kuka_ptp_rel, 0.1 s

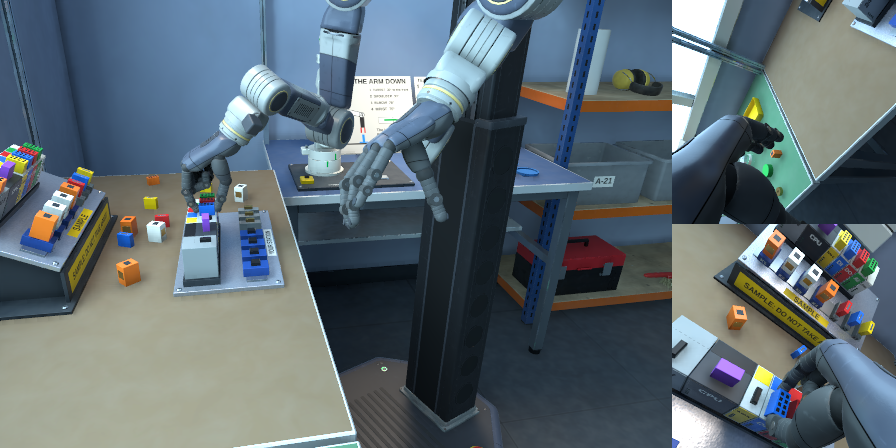R joints 45 8 -74 107 -22 -86 51, 438 -132 894, 1 0 -100, 92 -39 1, 11, tips 15 28 124, 16 64 125, 7 45 62, -10 42 56, -22 41 51. L joints -81 30 116 141 0 -93 -77, 339 281 1004, 15 36 -92, -92 38 0, 96, tips 15 12 123, 21 -106 124, 4 -106 125, -13 -107 122, -28 -104 102. Torso joints 659. Base. Camera 727 716 1244, -52 -75 -40, -83 56 3

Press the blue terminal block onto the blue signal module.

R: PTP_REL {A1 0.24, A2 -0.31, A3 -0.02, A4 -0.11, A5 -0.20, A6 0.31, A7 -0.18}
R: GRIP(0.0)
L: PTP_REL {A1 0.03, A2 -0.03, A3 -0.08, A4 0.02, A5 -0.03, A6 -0.05, A7 0.05}
